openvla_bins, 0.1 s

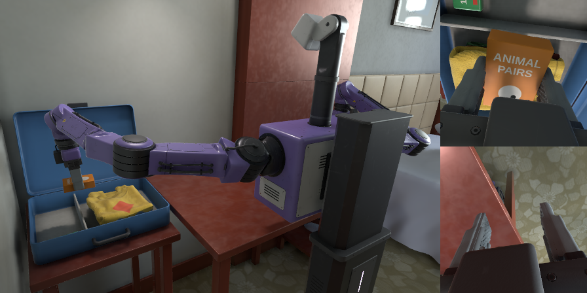R 546 -48 1319, -4 95 32, 93 -8 36, 60. L -463 114 918, 4 93 36, -50 -30 82, 59. Base. Camera 587, 4 -95 -32

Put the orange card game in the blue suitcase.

128 128 128 128 128 128 163 121 134 125 128 126 127 146 128 128 128
